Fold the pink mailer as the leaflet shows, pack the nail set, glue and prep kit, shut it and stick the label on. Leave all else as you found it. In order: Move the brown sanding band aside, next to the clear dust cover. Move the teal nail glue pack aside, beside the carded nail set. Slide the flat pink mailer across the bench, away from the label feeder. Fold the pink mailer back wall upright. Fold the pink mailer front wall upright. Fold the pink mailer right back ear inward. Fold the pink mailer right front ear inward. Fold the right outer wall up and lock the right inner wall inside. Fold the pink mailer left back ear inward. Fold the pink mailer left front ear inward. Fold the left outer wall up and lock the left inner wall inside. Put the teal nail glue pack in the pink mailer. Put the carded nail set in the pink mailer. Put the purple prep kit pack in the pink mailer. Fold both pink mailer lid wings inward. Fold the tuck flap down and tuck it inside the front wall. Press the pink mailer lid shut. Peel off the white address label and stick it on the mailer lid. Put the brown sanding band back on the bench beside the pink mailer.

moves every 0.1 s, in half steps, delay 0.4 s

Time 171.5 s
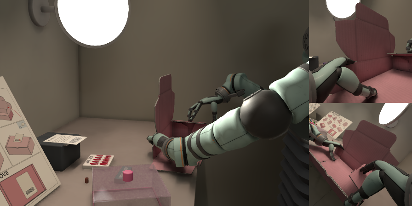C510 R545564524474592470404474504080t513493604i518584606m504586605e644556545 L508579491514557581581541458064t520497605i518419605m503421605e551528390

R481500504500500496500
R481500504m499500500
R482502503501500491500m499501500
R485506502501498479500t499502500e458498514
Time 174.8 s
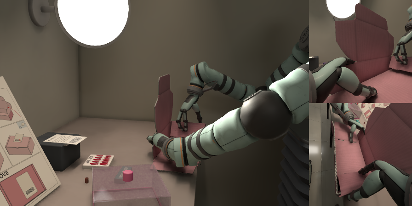C510 R536570532525597507415525454060t512507606i518577608m505581606e612545556 L508579491513557581581541458064t520497605i518419605m503421605e551528390

R500504504520474517500m499504500
R498504503518474516500t500500499i500499500m499498500
R499502502515476514500t500507500i500492500m500490500
R499502502511480512500t500512500i500488500m500488500
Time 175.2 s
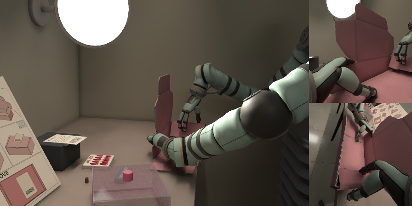C510 R536570533508597524422521441069t512500606i518582606m504583605e616547554 L508579491513557581581541458064t520497605i518419605m503421605e551528390

R497502501508482510500t500512500i500489500m500488500
R497502501506482509500t500512500i500488500m500488500
R497502501505482508500t500511500i500488500m500488500
R497502501505484508500t500504500i500501500m500501500
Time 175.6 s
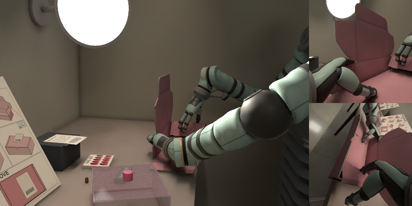C510 R535571534490593536432520430067t513500605i518578605m503581605e619548555 L508579491513557581581541458064t520497605i518419605m503421605e551528390

R496502502505484508500t500503500
R496502502505482508500i500497500m500498500e506504499
R496504500505482508500t500505499i500492499m500494499
R496502500505484508500
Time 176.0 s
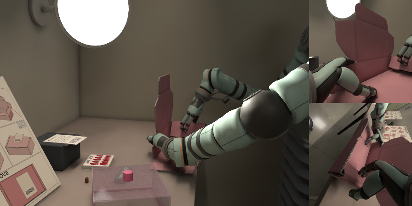C510 R533571534479590538441519422041t513514605i518567606m503568605e621548555 L508579491513557581581541458064t520497605i518419605m503421605e551528390

R496502500503484507500t500505499i500493499m500496499
R496502500503482507500i500494500m500497500
R496502502505482508500t500503500
R494502501505482508500i500495500m500498501
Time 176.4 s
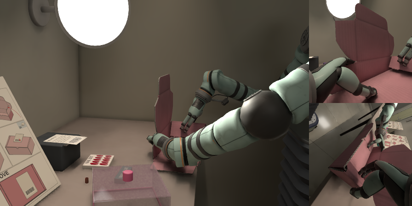C510 R532572534469587537450518416039t513516604i518567605m503568605e623549555 L508579491513557581581541458064t520497605i518419605m503421605e551528390

R496502500505484508500t500504499m500498500
R496502500505484508500t500506499i500495499m500497500
R494502501505482508500t500508498i500495499
R496502500506482506500t500509498i500495499m500498499
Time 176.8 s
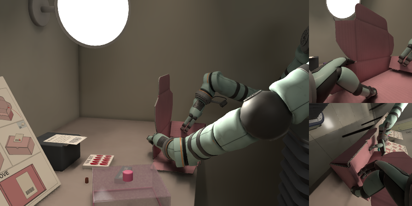C510 R531573534459584535460518410031t513520604i518563605m503564605e624548557 L508579491513557581581541458064t520497605i518419605m503421605e551528390

R497502498i500494499m500498499
R497500498m500498500
R497500498500500500500t499506499i500496499m500500501
Rt499504500i500498500
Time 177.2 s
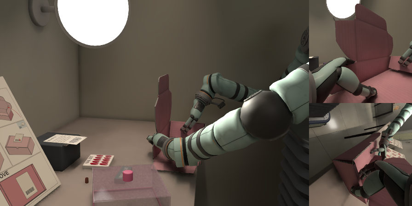C510 R530573534449580531473520406028t513520604i518561605m503561605e625547558 L508579491513557581581541458063t520497605i518419605m503421605e551528390

R498500499501498503500t499505499m500501500
R498502499506496506500t500511498i500495500m500499500
R497504501510492511500t500514497i500493499m500498499
R496506502512490515500t500512497e513512487
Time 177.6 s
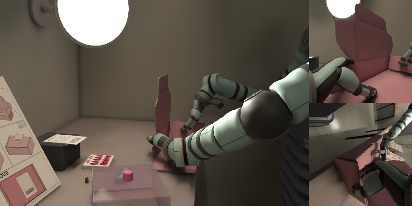C510 R530573534447579531475521405027t513520604i518560605m503560605e625547558 L508579491513557581581541458063t520496605i518419605m503421605e551528390

R493506503512492515500t500516496i500491498m500496499
R494508506493494515500t501519494i499489497m500495499
R495510508474498514500t501520494i499489497
R495512511468500513500t502521493i499489497m500496499
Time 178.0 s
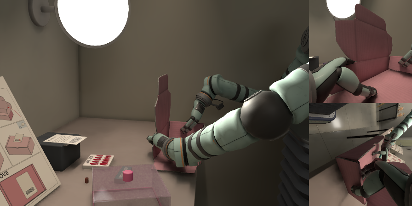C510 R529574535441574532478524405024t513522604i518558605m503559604e627548557 L508579491513557581581541458063t520496605i518419605m503421605e551528390

R492512512468500513500t503521493i500487496m500497499
R494510510480500509500i500485496m500497500
R494508506t506520492i500484495m500496499
hold
